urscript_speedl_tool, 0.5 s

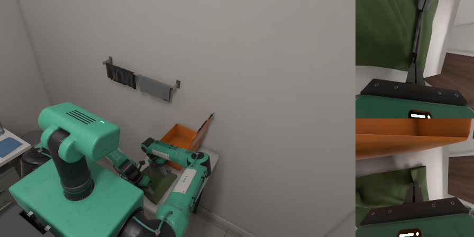R 30 1029 784, 51 82 -27, 72 -58 -39, 2. L -40 1025 649, 58 81 -10, 72 -57 -40, 2. Base. Camera 1063, 6 61 79, 99 -10 0

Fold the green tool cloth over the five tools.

speedl(in_tool([0.000, -0.003, 0.001, 0.00, 0.00, 0.00]), a=5) # right
rq_move(248) # right
speedl(in_tool([0.000, -0.005, 0.002, 0.00, 0.00, 0.00]), a=5) # left
rq_move(249) # left
set_base([0.000, 0.000, 0.000])
